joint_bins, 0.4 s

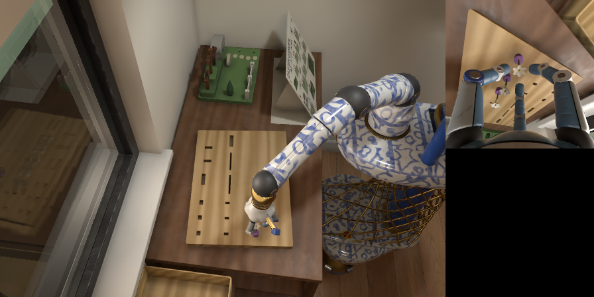R joints -48 58 -4 61 0 60 41, 499 429 105, 7 -2 -100, 99 9 7, 38, tips 0 -28 147, 23 13 147, -23 13 146. Torso joints 548. Base. Camera 485 1036 1299, 11 -60 -79, -99 -13 -4

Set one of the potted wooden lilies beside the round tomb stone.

128 134 128 129 128 120 129 73 128 128 128 128 128 128 128 128 128 128 128 128 128
